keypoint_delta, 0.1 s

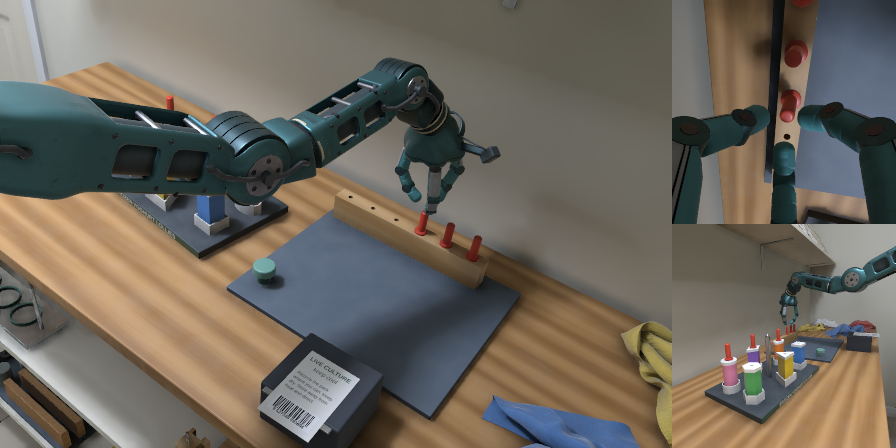R 213 578 844, 12 99 7, -87 14 -47, 26, tips 0 -21 153, 18 10 153, -18 11 153. Base. Camera 711, 6 61 79, 100 -10 0

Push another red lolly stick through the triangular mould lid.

R500519501503500503495501499i500500500m500500500 B500500500
